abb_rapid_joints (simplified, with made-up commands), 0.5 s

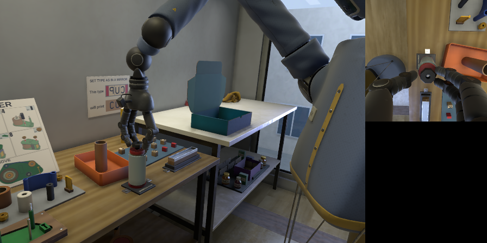R joints 141 6 -142 111 -33 34 -141, 696 2 163, 0 0 -100, 87 -50 0, 40, tips 0 -32 176, 15 30 178, -15 30 178. Torso joints 477. Camera 460 765 438, 12 -96 -25, -99 -14 5
MoveAbsJ [140.5,5.6,-142.2,111.0,-32.9,33.6,-141.2], v10, fine, tool0;
g_MoveTo 39.6;
Set_thumb [0.0,-31.8,176.1];
Set_index [15.2,30.4,177.7];
Set_middle [-15.2,30.2,177.9];
Set_torso [477.4];

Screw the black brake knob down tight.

MoveAbsJ [138.0,8.5,-138.0,110.6,-38.9,32.6,-144.3], v40, fine, tool0;
g_MoveTo 28.0;
Set_thumb [0.0,-24.6,176.1];
Set_index [15.2,28.9,177.8];
Set_middle [-15.2,21.5,177.9];
Set_torso [476.4];
